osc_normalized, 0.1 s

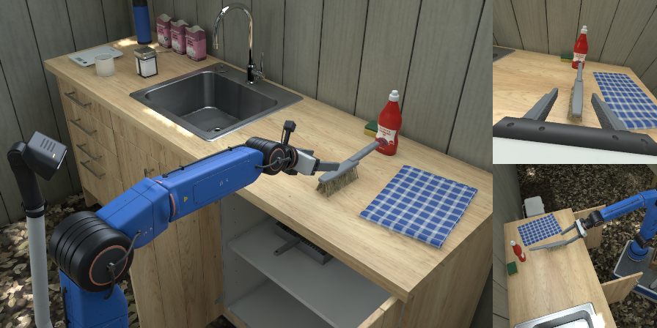R 798 520 1024, 62 64 -46, 72 -69 0, 84. Camera 633 -709 1824, -4 83 -55, 100 4 -1

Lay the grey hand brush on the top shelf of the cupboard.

[0.073, 0.039, -0.004, 0.005, -0.002, -0.009, -0.31]
